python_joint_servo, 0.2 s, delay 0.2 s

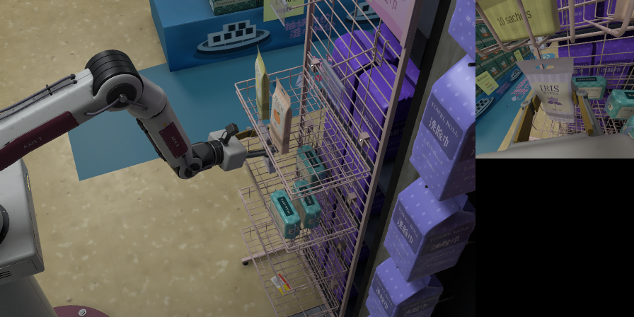R joints -7 69 96 -8 -57 1, 773 121 116, 92 23 -32, 25 -97 2, 61. Camera 353 -882 1343, 20 61 -77, 94 -34 -3
arm.servo_j([-0.114, 1.213, 1.681, -0.148, -0.995, 0.016])
arm.gripper.move(0.061)

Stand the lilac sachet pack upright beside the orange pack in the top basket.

arm.servo_j([-0.051, 1.256, 1.826, -0.189, -1.377, -0.037])
